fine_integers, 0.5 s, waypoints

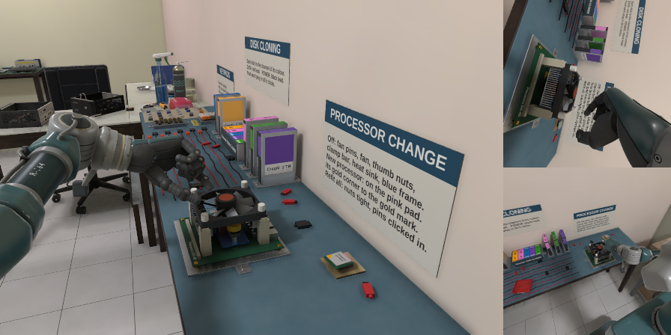R 501 -198 145, 64 -55 -53, 68 73 7, 19, tips 15 21 125, 15 67 126, 6 44 74, -10 40 66, -22 39 60. Base. Camera 371 -773 429, 34 86 -38, 93 -37 -1
50058,-19794,14541,8343,19835,-3642,1928,1517,2098,12473,1534,6687,12577,607,4366,7440,-982,3982,6594,-2152,3872,5980,0,0,0

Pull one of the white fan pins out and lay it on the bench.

49919,-19729,9578,8297,19863,-3733,1346,1517,2685,12438,1535,6675,12477,601,4377,7444,-983,4031,6568,-2052,3872,5980,-14,-3,1
